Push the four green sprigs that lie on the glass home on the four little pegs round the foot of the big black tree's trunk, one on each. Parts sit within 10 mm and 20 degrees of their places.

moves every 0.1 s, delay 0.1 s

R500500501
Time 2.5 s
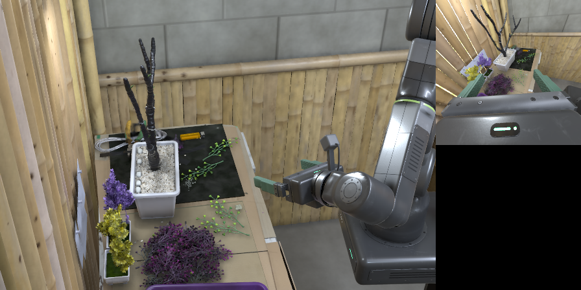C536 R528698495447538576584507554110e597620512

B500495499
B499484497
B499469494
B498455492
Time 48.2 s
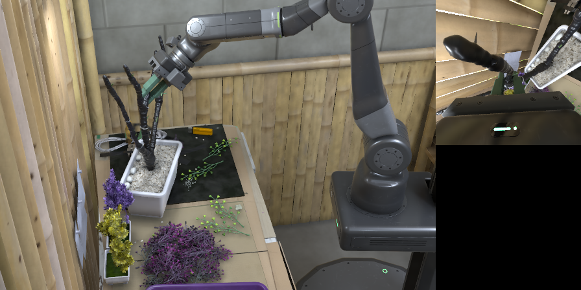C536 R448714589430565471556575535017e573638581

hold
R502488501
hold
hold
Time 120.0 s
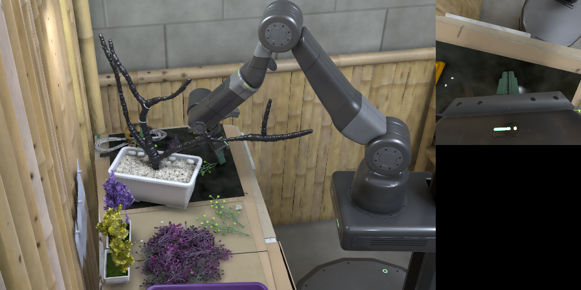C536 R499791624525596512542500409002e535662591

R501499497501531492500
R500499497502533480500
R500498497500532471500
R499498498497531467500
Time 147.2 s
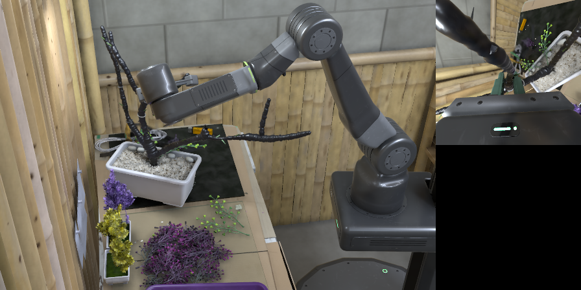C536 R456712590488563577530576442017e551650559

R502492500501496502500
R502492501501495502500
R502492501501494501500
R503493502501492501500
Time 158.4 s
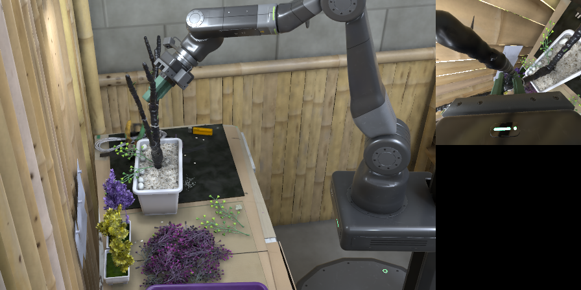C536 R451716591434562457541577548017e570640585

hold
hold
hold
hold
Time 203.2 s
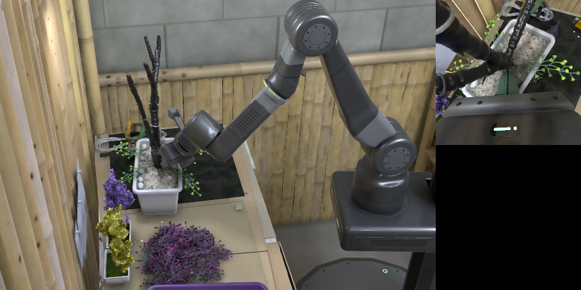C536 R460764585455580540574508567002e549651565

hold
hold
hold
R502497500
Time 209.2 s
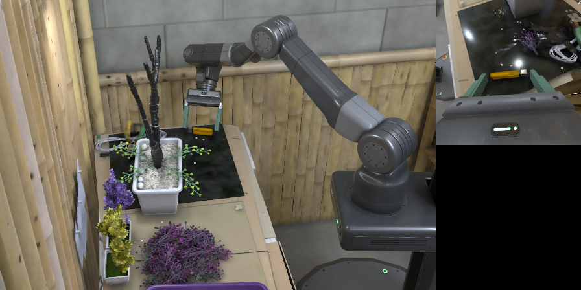C536 R482789663488569429401500517095e537695643

hold
hold
R501499499500500500496
hold
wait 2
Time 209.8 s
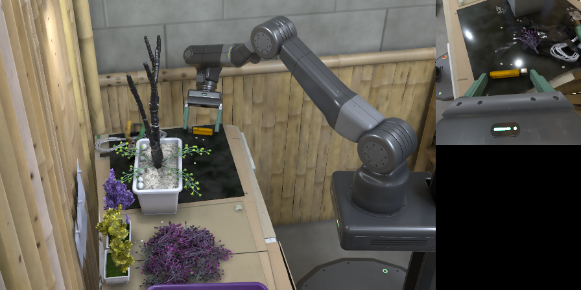C536 R483790663488569429401500517095e536696643

R501499499500500500496
hold
R500499499500500500496
hold
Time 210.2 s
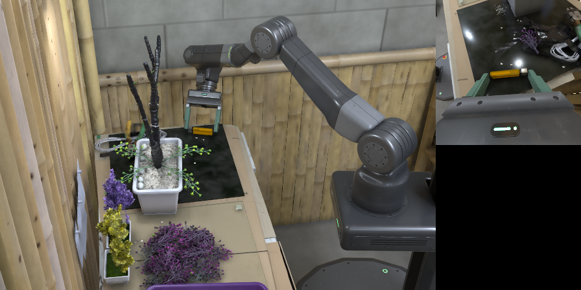C536 R483790663488569429401500517087e536696643

R501499499501500500496
hold
R501499499500500500496
hold
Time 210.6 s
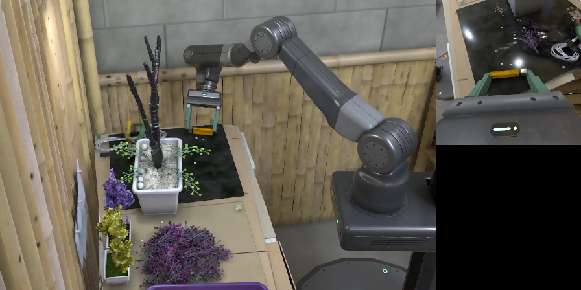C536 R483790663488570429401500517079e536695643

R501498499500500500496
R501496499
R501493499
R501489500
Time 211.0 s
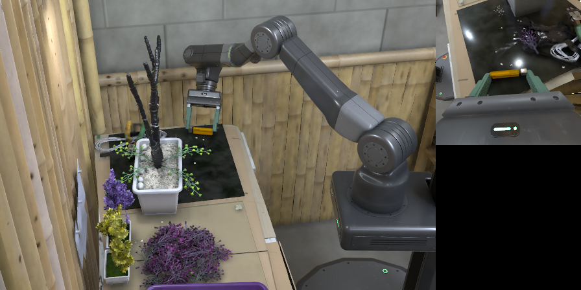C536 R483789663488569429401501517079e536695643

R500486500
R500486499
R501487499
R501491499
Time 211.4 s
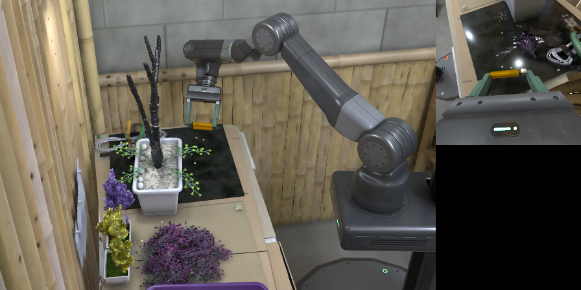C536 R482784663488569429401501517079e537692642

hold
hold
R501498499500498502500
R501496499501496504500
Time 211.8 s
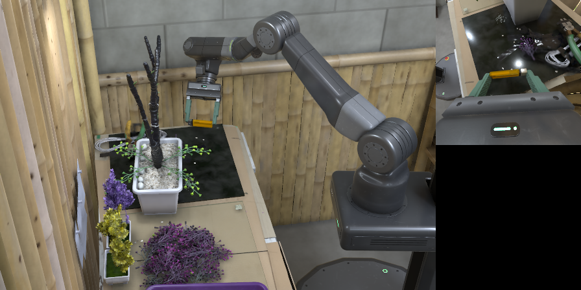C536 R482782663488569429401501517079e538691642

R500494499501493507500
R500493499502489510500
R500492499502485513500
R500491499503482516500
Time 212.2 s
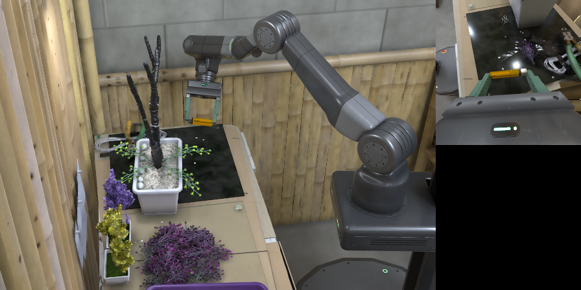C536 R482781663489569429401490506079e538690641

R500491498503478520500
R500491498503474523500
R499491498503472525500
R499491498503472525500
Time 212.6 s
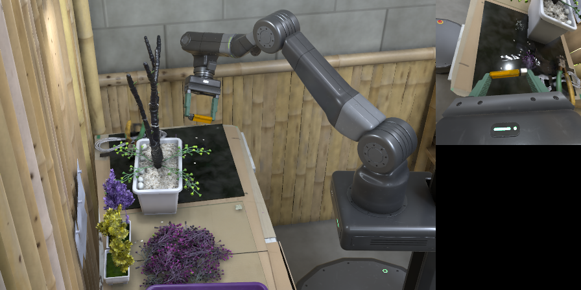C536 R482777663492570429411462473079e538690640

R500493499503472526500
R500495499502471526500
R500496498502471526500
R499497498502471526500
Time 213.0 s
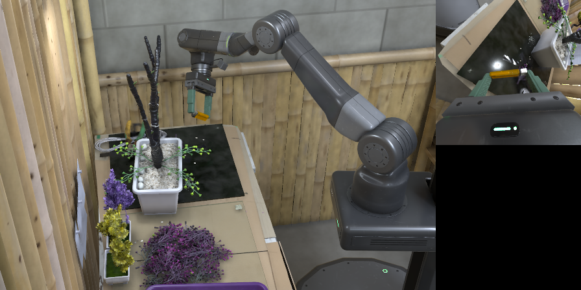C536 R481774663496570429452436440079e537690639

R500498499501471525500
R500500498501471525500
R499502498501471526500
R499502498500470526500
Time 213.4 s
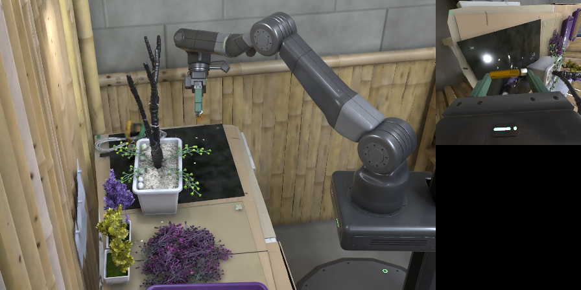C536 R481774662500571429508430430079e535691639

R499504499500470526500
R500505499500471526500
R500507498499471525500
R500508498499471525500
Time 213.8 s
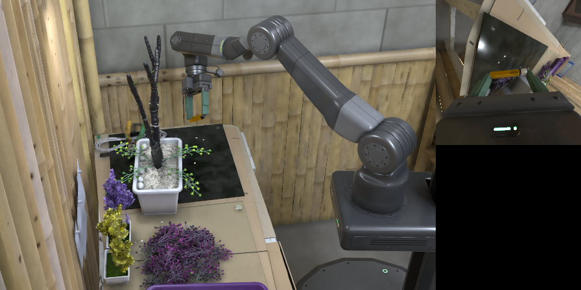C536 R480776662503571430563444446079e534693638

R499509498498472525500
R499509499498473524500
R500510499499476521500
R500509498499479518500
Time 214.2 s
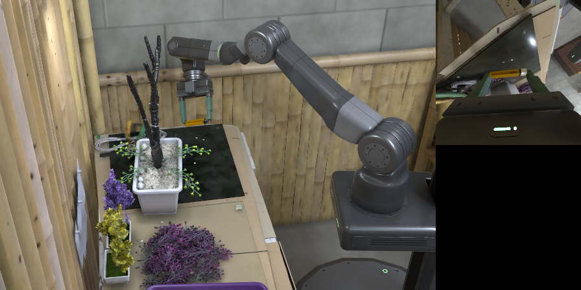C536 R480780662507571430595474482079e531697639

R500507498499483514500
R500506499499487511500
R501504499499492507500
R501503499499495504500
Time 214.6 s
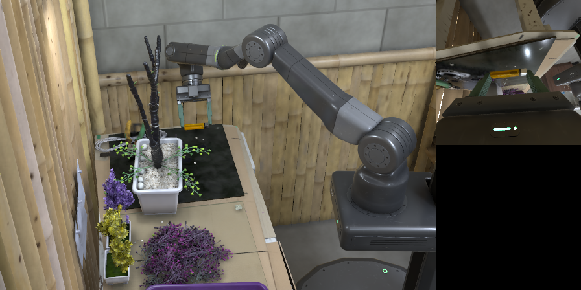C536 R479784661509572431600494507079e530700639

R501505499
R500507499
R500507500
R501506500
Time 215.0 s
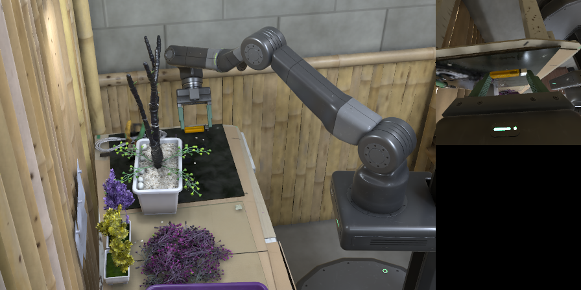C536 R479787661510572431599499513079e529702639

R501505499
R501504499
R501502499
R501501499
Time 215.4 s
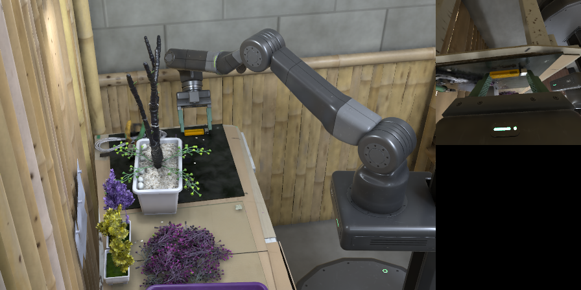C536 R479790661510572431599499513079e529704639

hold
hold
R501499499500500501500
hold
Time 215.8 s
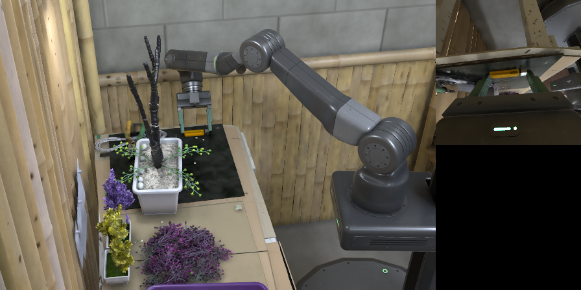C536 R479790661510572431599499513079e529704639

hold
R501499499500500500511
hold
hold
hold
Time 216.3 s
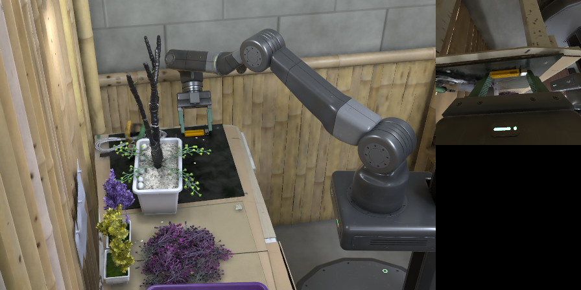C536 R479790661509572431599500513082e529704640

hold
hold
R500497500
R500487500
R502476499
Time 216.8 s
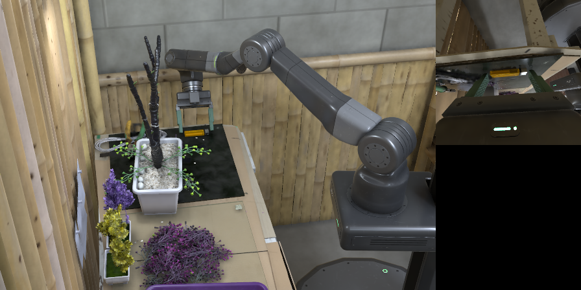C536 R479789661509571431599500513090e529704640

R506467495
R511462491
R520461485
R528462480499500499500
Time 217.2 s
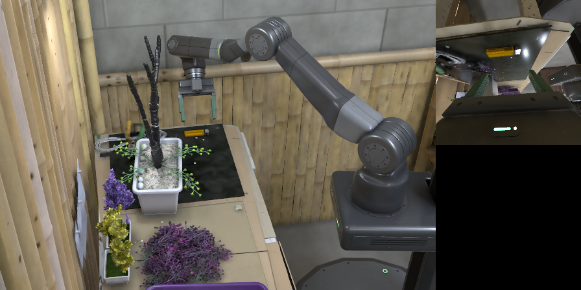C536 R482775659509572431599500513090e532693637

R531464478
R530467478
R527472481
R522477484501499500500
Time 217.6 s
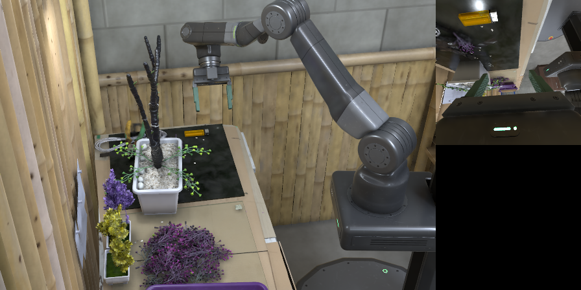C536 R495760650509571430599499513090e542674630

R518481487
R514485489
R508492494500500500500
hold
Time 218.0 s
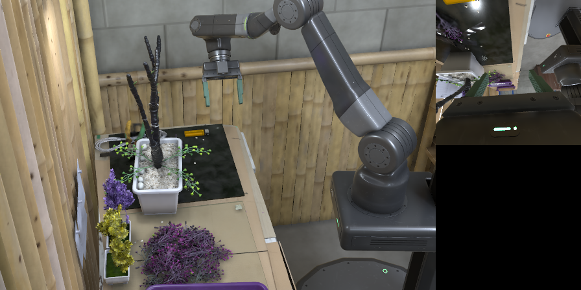C536 R502753645510572431599500513090e549664624

hold
R501499499
hold
hold
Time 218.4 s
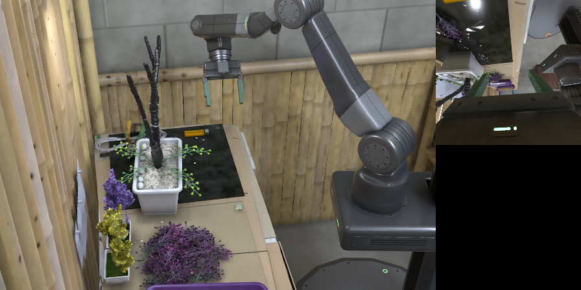C536 R502753644510572431599500513090e549663623

hold
hold
hold
hold
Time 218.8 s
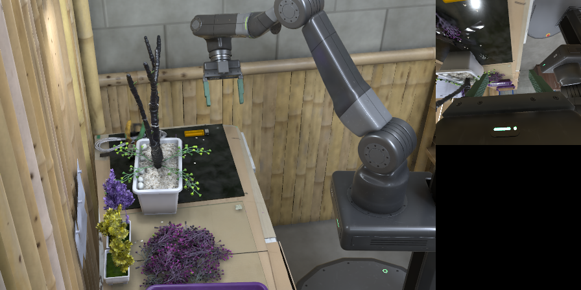C536 R502753644510572431599499513090e550663623

done
